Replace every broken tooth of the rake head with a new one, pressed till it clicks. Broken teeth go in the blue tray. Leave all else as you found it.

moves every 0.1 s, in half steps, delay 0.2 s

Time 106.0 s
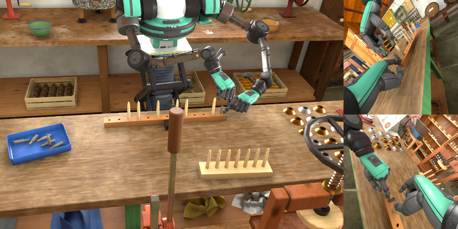C536 R570703558500600500576500435017t515524624i515570625m507543574r490540566l479539559e475682598 L589727566469591474569541560000t532422595i529384618m505460564r490462559l478463555e624668669

Li496539508
hold
hold
hold
hold
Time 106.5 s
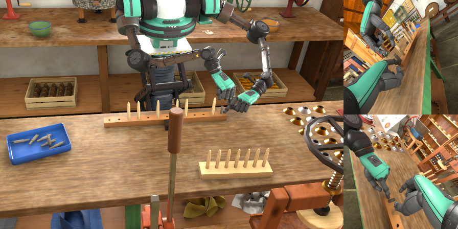C536 R570703558500600500576500435017t515524624i515570625m507543574r490540566l479539559e475682598 L589727566469591474569541560000t532422595i530384618m505460564r490462559l478463555e624668669

R503506493
R505506493
hold
R503504495
hold
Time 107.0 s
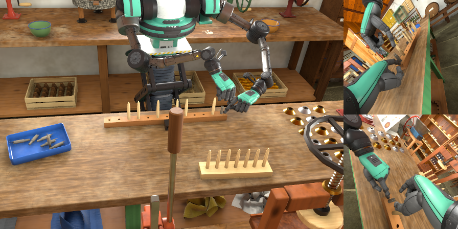C536 R570704557500600500576500435017t515524624i515570625m507543574r490540566l479539559e475682598 L589727566469591474569541560000t532422595i530384618m505460564r490462559l478463555e624668669

hold
R501516496t500503500i500496500
R502530498e492504502
R502544498i500496500
R502550498502502500500t500503500i500496500
R502546498i500496500
R501532496t500503500i500496500
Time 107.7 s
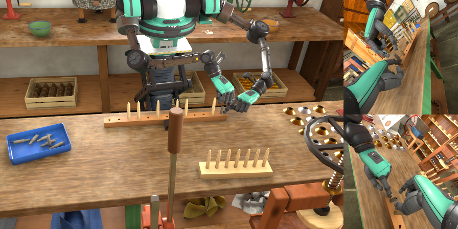C536 R570709557500600500576500435013t515527624i515566625m507543574r490540566l479539559e474683599 L589727566469591474569541560000t532422595i530384619m505460564r490462559l478463555e624668669

R501520496i500495500
Rt500503500i500495500
Rt500503501i501495500
Ri501495500
R504502497t500504500i501495500
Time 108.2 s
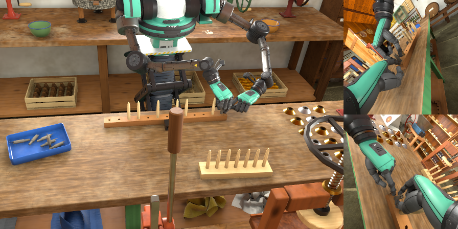C536 R570716557500600500575500434006t515531624i516560625m507543574r490540566l479539559e473685600 L589727566469591474569541560000t532422595i530384619m505460564r490462559l478463555e624668669

Ri500497499
R504504497500500502500t501509497i501492497m500500498r500500498l500500499
Rt502514495i502487494m500500497r500500497l501500497
Rt502514495i502486494m500500497r500500497
Rt502515496i503486495m500500497r500500497l501501497
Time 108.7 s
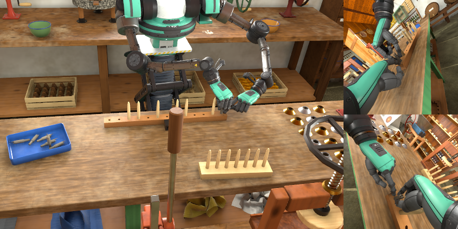C536 R570716557500600500575500434002t515533625i516556626m507543574r490540566l479539559e473685600 L589727566469591474569541560000t532422595i530384619m505460564r490462559l478463555e624668669

Rt502518494i503483493m500500497r500500497
R501500496t504527489i505475488m500500497r500500497l500500498
Rt504529488i505472486m500500497r500500497l500500498
R501498496m500500497l500500498
R501494496m500500497r500501497l500501498
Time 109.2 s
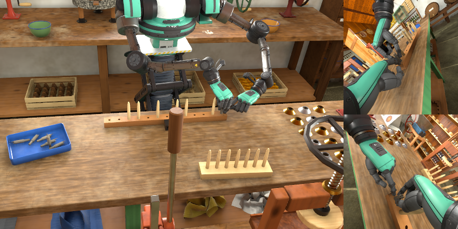C536 R570716557500600500575500434000t515534624i516555625m507544568r490540561l479539555e473685600 L589727566469591474569541560000t532422595i530384618m505460564r490462559l478463555e624668669

R503490495t504529487m500500497l500501498
R503488495
R503484495m500501498r499501499l500501499
R501482496
R502484498
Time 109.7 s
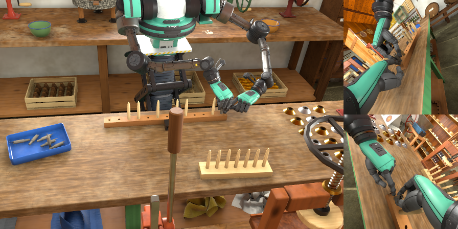C536 R570715557499600500575501434000t515534624i516555625m507544564r490541557l479541552e473685600 L589727566469591474569541560000t532422595i530384618m505460564r490462559l478463555e624668669

Rr500501499
hold
Li495536507
Li495538507
hold
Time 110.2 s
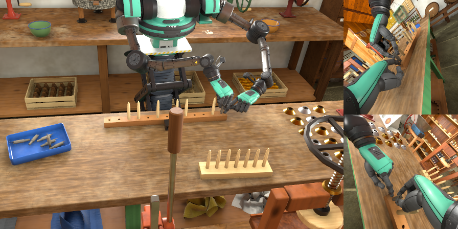C536 R570712557500600500575500434001t514535624i516555626m507545563r490542556l478541551e473684599 L589727566469591474569541560000t532422595i530384619m505460564r490462559l478463555e624668669

R502506498
R502508498
hold
hold
hold
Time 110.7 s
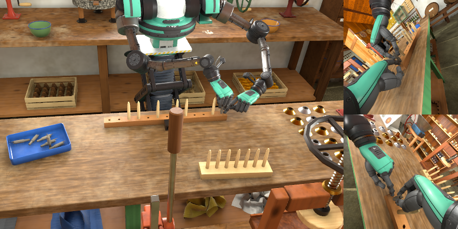C536 R570713557500600500575500434001t514535624i516556626m507545563r490542556l478541551e473684600 L588727566469591474569541560000t532422595i529385619m505460564r490462559l478463555e624668669

R503482495t505523491i504477489r500501499
R503454495t504518493i503482492
R504424497t504515495i503485494
R499408494t503513496i502487495 Li496537507
R481406488t502511497i501488496
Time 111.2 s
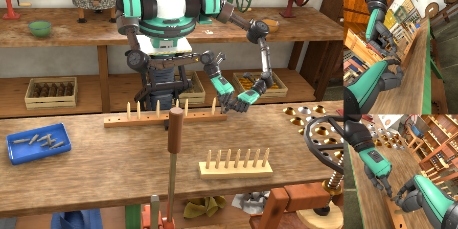C536 R570706557500600500575500434001t515534624i516556626m507545563r490543556l478541551e474683599 L588727566469591474569541559000t532422595i529385619m505460564r490462559l478463555e624668669

R459416478500502500500t502510497i500489496
R430448465496510501500t502510497i501491496
R410478457494516501500t502509497i502491497e426500478
R401498455494516501500i501492497e411506484
R399504454494514501500t501508498e413510493
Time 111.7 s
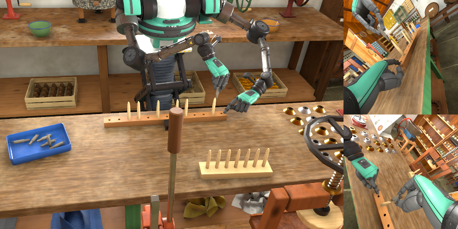C536 R558686553500600498572498431002t516533624i516556625m507545563r490543556l478541551e470677594 L588727566469591474569541560000t532422595i529385619m505460564r490462559l478463555e624668669

R399506454494514501500e416514501 Li496537507
R400504453494514501500t500508498r500500501e419510504
R401504455494514501500
R401502455494514501500i501492498m500500501 Li497537508
R399504454494514501500
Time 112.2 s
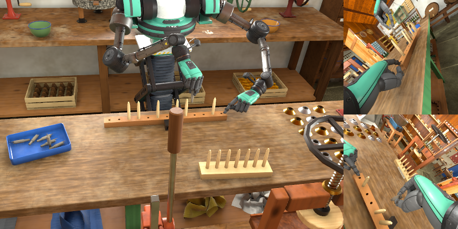C536 R530686542500600491562493422002t516533624i516556625m507545563r490543556l478541551e448679592 L588727566469591474569541560000t532422595i529385619m505460564r490462559l478463555e624668669

R399504454494514501500l500500501
R401504455494514501500
R401502455494514499500
R399502454494514499500 Li495538508
R399504454494514501500
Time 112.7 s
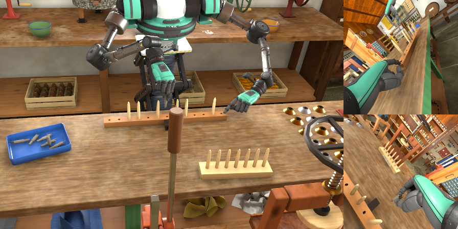C536 R502686531498599485552488415002t516533624i516556626m507545564r490543557l478541552e428680598 L589727566469591474569541560000t532422595i530384619m505460564r490462559l478463555e624668669

R400504453494514501500
R400502453492514502500
R400502453492514502500e445478530
R399504455494514501500
R399504455494514499500
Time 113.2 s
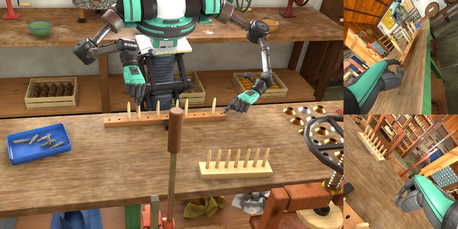C536 R474686520496598479540482410002t516533624i516556626m507545564r490543557l478541552e412677605 L589727566469591474569541560000t532422595i530384619m505460564r490462559l478463555e624668669

R400504453494514499500
R400502453494514501500
R400502453492514502500t500507498
R399502454492514500500
R399504454494514499500
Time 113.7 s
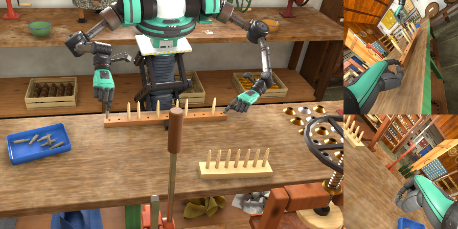C536 R446686510493596474529477407002t516533624i516556626m507545564r490543557l478541552e401672613 L589727566469591474569541560000t532422595i530384619m505460564r490462559l478463555e624668669

R401504455494516501500
R401502455492518502500
R398502460490520500500
R397502464488522500500
R394502473490518500500
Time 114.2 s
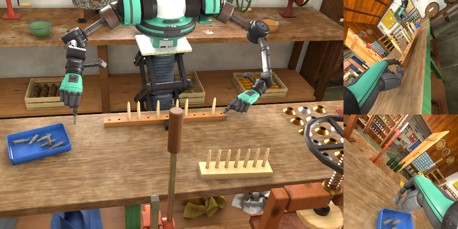C536 R418686499490594468515470406002t515533624i516556626m507545564r490543557l478541552e397668616 L589727566469591474569541560000t532422595i530384619m505460564r490462559l478463555e624668669

R395504485494512501500
R398512509494514501500
R412528528492516502500e460478553
R439558531494512501500e471498549
R468588521498506500500
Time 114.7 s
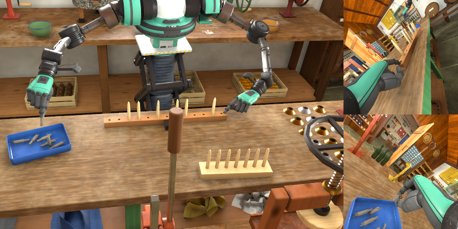C536 R389687498485591463501462407002t515533624i516556626m507545564r490543557l478541552e393666620 L589727566469591474569541560000t532422595i530384619m505460564r490462559l478463555e624668669

R486608509 Li496536507
R496602499
R502582498 Li496538508
R504556497
R504528497
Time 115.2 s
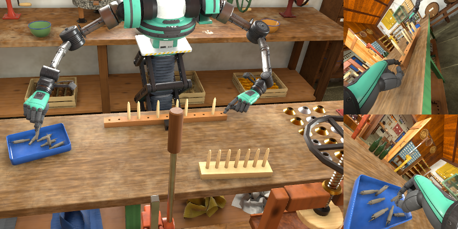C536 R382710503483591462498461408002t515533624i516556626m507545564r490543557l478541552e391671627 L589727566469591474569541560000t532422595i529385619m505460564r490462559l478463555e624668669

R504510497500500500500
hold
hold
R503502495
hold
hold
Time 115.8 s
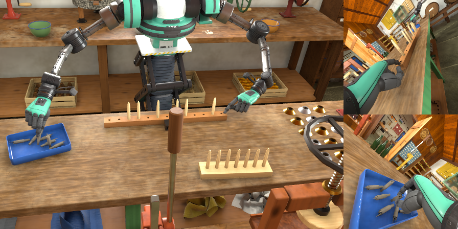C536 R382715503483591461497460408002t515533624i516556626m507545564r490543557l478541552e393674627 L589727566469591474569541560000t532422595i530384619m505460564r490462559l478463555e624668669

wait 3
R504498497
R503496495
hold
hold
R502502498t499507498
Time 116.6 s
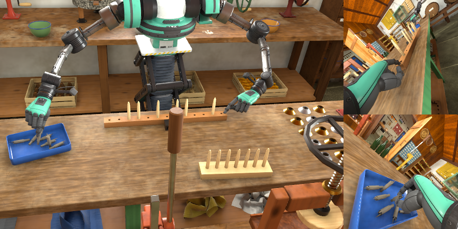C536 R382715503483591461497460408002t515533624i516556626m507545564r490543557l478541552e393674627 L589727566469591474569541560000t532422595i530384619m505460564r490462559l478463555e624668669

Rt499506499i501493498 L505538505
Rt500502499i500497499 L503520505
Rt501500500i500501500 L505498505e510474498
Rt501499500 L517472515e517460513
R502498500t501498500i500502500 L532450528i497530504e520454529
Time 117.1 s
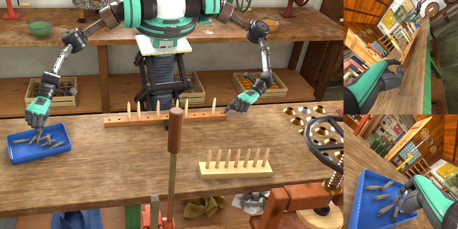C536 R382715503483591461497460408003t514533625i516556626m507545564r490543557l478541552e393674627 L588727566469592474569540560000t532422595i529387620m505460564r490462559l478463555e624667669

R502480500504498499500t501498500i500502500 L535426532i499512501
R500458500508494498500t500495500i499506500m500500501r500500501l500500501 L532406526i501486499
R498432500512490498500t500491500i499512500m500500502r500500503 L518400517502500498500i502481498
R502414498516486497500t500493500m500497505r500498506l501497503 L506402507504498497500i502483497
R513404503518486496500t500497500m500499504r500499504l501499503 L500424500511490492500i501490497
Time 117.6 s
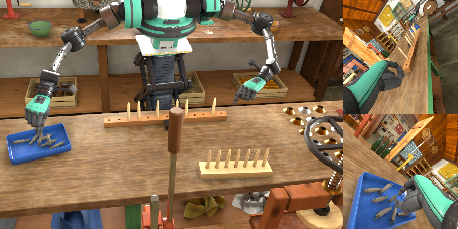C536 R383711502484592464499463407008t515529625i516560626m507545564r490543557l478541552e391671626 L595711571474594477571535561000t532423596i526413627m505460564r490462559l478463555e629657676

R529408512520484496500r500500503 L499452496520480486500i501491497
R554434526518484496500i500500499m499500502r500500502l500500502 L497468496523474483500
R577464537514486497500m499500502 L497472496521474481500
R591488547512488498500m500500502r500500502l500500502 L497474496521476481500
R594496550510488498500m500500502r500499502l500500502 L498478498519476484500e500476480
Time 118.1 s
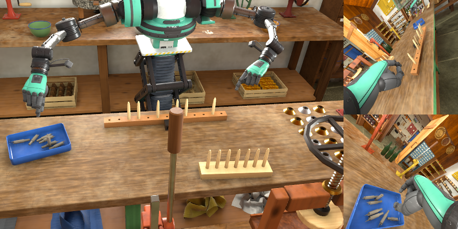C536 R389689505491597476511477403019t515523625i515570626m507543569r490542563l478540556e388658623 L596693572485598486566521573000t532422595i529392622m505460564r490462559l478463555e630649678

R596498548508488498500m500500502 L498484498516480489500e498480482
R596498548510488498500m500500502 L500488498511486492500
R594494548509490496500m500500502l501500501 L500494498505494495500
R594498548509490496500
R595496546508488498500 L500500500
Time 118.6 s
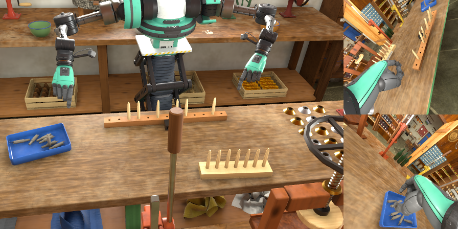C536 R414686517494599484521485403018t515523625i515570625m506543572r490541566l478539558e385654628 L596688572499600499552501585000t532422595i529391622m505460564r490462559l478463555e630645673

R595496546508488498500m500501501
R594498548510490498500e505490485
R594496548510490498500e512518479
R593496546510488498500
R593496546510488498500
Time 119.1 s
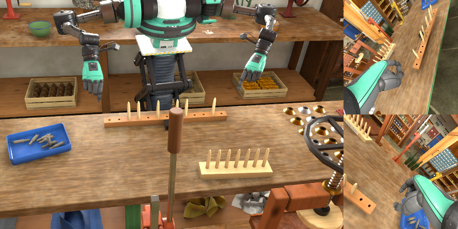C536 R440686529497600491530492405019t515523625i515570625m506543574r490541566l479539559e386651626 L596688572500600500552500586000t532422595i529391622m505460564r490462559l478463555e630644673

R591494545508488498500
R584496542508490498500
R566496533506492499500
R546498523504494497500
R523500512
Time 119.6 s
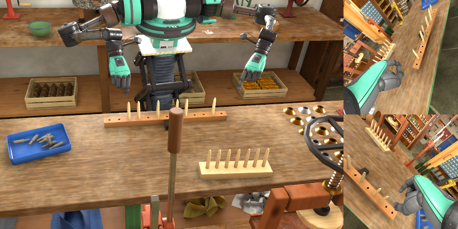C536 R464685541499600498539499408019t515523625i515570625m506544574r490541566l479539559e393663617 L596688572500600500552500586000t532422595i529391622m505460564r490462559l478463555e630645673

R507500503
hold
R500500500
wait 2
R498500502
R497498505
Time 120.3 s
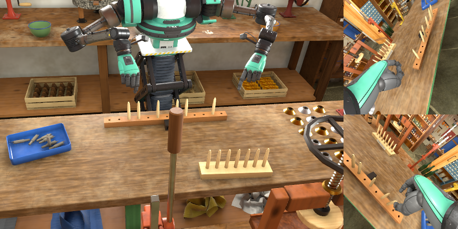C536 R471684544500600500541500409019t515523625i515570625m506544574r490541566l479539559e396666614 L596688572500600500552500586000t532422595i529391622m505460564r490462559l478463555e630645673

hold
hold
hold
B500501498
B502508492
B506518480
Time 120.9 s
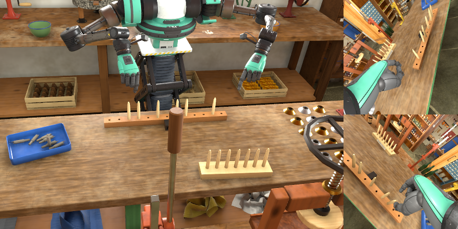C536 R470684544500600500541500409019t515523625i515570625m506544574r490541566l479539559e396665615 L596688572500600500552500586000t532422595i529391622m505460564r490462559l478463555e630645673

B510530467
R510500498500500502500 B514541455
R508500498 B517550446
B520556438
B522560433
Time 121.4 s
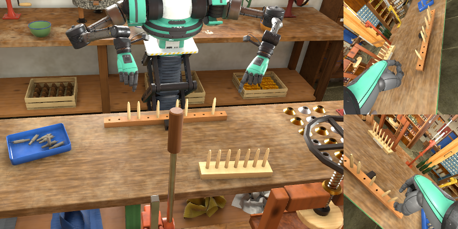C536 R469684547500600500533500406019t515523625i515570625m506544574r490541566l479539559e402665624 L597687564500600500559500581000t532422595i529391622m505460564r490462559l478463555e641645661

B523562430
B523561430
B522559433
B520555438
B517548446
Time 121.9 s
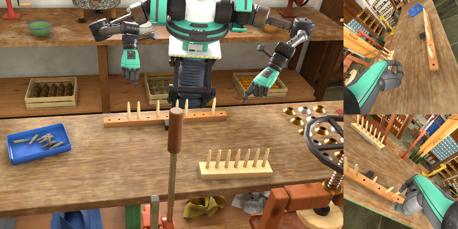C536 R472684555500600500509500400019t515523625i515570625m506544574r490541566l479539559e425665646 L599688540500600500577500564000t532422595i529391622m505460564r490462559l478463555e665645624

B514539455
B510530467
B506519479
hold
hold
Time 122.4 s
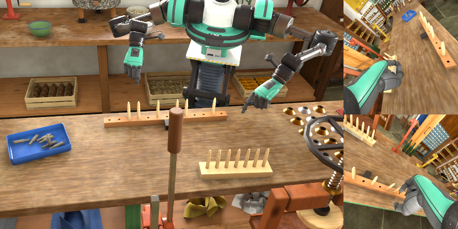C536 R474684560500600500490500400019t515523625i515570625m506544574r490541566l479539559e444665658 L597688521500600500588500548000t532422595i529391622m505460564r490462559l478463555e676645592

hold
hold
hold
hold
Lt500502503m500500501
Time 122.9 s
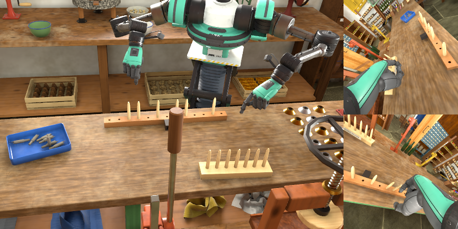C536 R473684561500600500489500401019t515523625i515570625m506544574r490541566l479539559e446665659 L595687521500600500588500547000t532422595i529391622m505460564r490462559l478463555e677645590

Lt499517517i498501501m500501515r500500501
Lt493550531i496502502m500487543r500500502l500500501
Lt488576526i496505503m500453557r500499505l501500501
Lt486570511i497503502m501442543l501499504
Lt489544498m501453517r500498504
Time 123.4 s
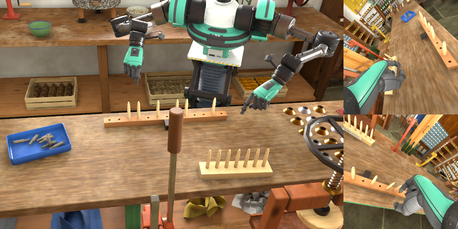C536 R474684561500600500489500401019t515523625i515570625m506544574r490541566l479539559e446666659 L596688520500600500588500547000t531440613i527391623m505461583r490462560l478463555e677645589

Lt493520496m501474501r500498503
Lm500486500r500499501
Lt499503499m500492500r500499501l500499501
Lt500499500i500501500m500501500
L501500494500496500500t500494502i500506501m500509500
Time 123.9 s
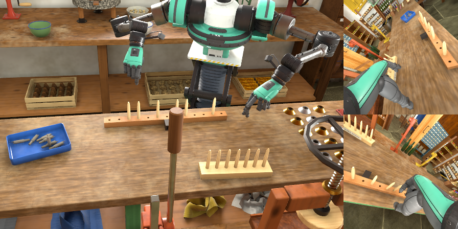C536 R474684561500600500489500401019t515523625i515570625m506544574r490541566l479539559e446666659 L596688520500600500588500547096t515512623i524396625m506397625r491460565l479462559e677645589

L501500484500488500500t500489501i500511500m500511500
L502500471500478500500t500485501m500512500
L504500458500470500500i500504498m500512500
L504502450498466500500t500490500i500506499m500512500
L506502448498464500500t500489500i500511500m500512500
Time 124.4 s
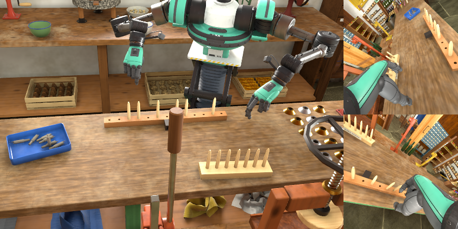C536 R474684561500600500489500401019t515523625i515570625m506544574r490541566l479539559e446666659 L596688517500600500584500554079t515501625i524408626m506406625r491460566l479461560e676645588

L506502448500462498500t500489500i500512500m500512500
L506500448500462498500t500490500i500512500m500512500
L506500448498462498500t500491500i500512500m500505500
L506500448498462500500t500492500i500505500m500505500
L506502448498462500500t500497500i500505500
